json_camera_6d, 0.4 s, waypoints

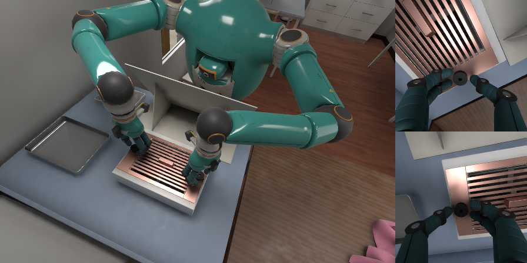R -200 46 583, -10 60 80, 88 43 -21, 31, tips 0 -25 145, 12 24 146, -12 24 147. L 8 129 550, -10 60 79, 83 -38 40, 32, tips 0 25 146, 12 -24 147, -12 -24 147. Base. Camera 606, 10 -61 -79
{"right": {"position": [-0.200, 0.046, 0.583], "rotation": [0.465, -0.681, 0.566, 0.880, 0.427, -0.209], "gripper": 0.031, "thumb": [0.000, -0.025, 0.145], "index": [0.012, 0.024, 0.146], "middle": [-0.012, 0.024, 0.147]}, "left": {"position": [0.008, 0.129, 0.550], "rotation": [-0.544, -0.700, 0.462, 0.833, -0.382, 0.401], "gripper": 0.032, "thumb": [0.000, 0.025, 0.146], "index": [0.012, -0.024, 0.147], "middle": [-0.012, -0.024, 0.147]}, "base": [0.000, 0.000, 0.000]}

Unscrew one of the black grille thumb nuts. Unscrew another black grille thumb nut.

{"right": {"position": [-0.201, 0.046, 0.584], "rotation": [0.568, -0.626, 0.534, 0.817, 0.506, -0.276], "gripper": 0.031, "thumb": [0.000, -0.025, 0.145], "index": [0.012, 0.023, 0.146], "middle": [-0.012, 0.024, 0.147]}, "left": {"position": [0.008, 0.129, 0.550], "rotation": [-0.444, -0.740, 0.505, 0.890, -0.299, 0.344], "gripper": 0.032, "thumb": [0.000, 0.024, 0.146], "index": [0.012, -0.023, 0.147], "middle": [-0.012, -0.025, 0.147]}, "base": [0.000, 0.000, 0.000]}
